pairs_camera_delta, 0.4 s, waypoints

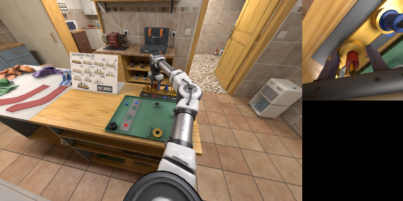R 33 -103 792, 1 73 68, 70 48 -53, 58. Base. Camera 1380, 0 -74 -67

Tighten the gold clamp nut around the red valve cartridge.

position x=+0 y=+0 z=+0 rotation rx=-0.2 ry=-34.3 rz=-31.5 | base forward=+0 left=+0 turn_left=+0.0
